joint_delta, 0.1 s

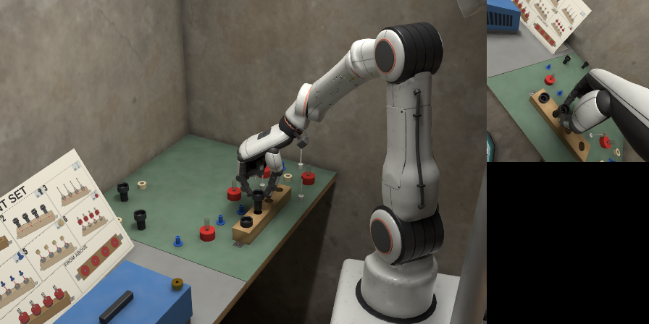R joints 52 5 125 39 48 -109, 440 -286 109, 0 0 -100, 99 12 0, 15, tips 21 41 176, 22 91 178, 10 64 89, -15 60 80, -31 59 73. Torso joints 568. Base. Camera 115 1012 959, 24 -84 -49, -96 -27 -1

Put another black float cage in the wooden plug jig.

R495506499496491509485t501509498i501492498m500500500r500501500l501500500 B500500500
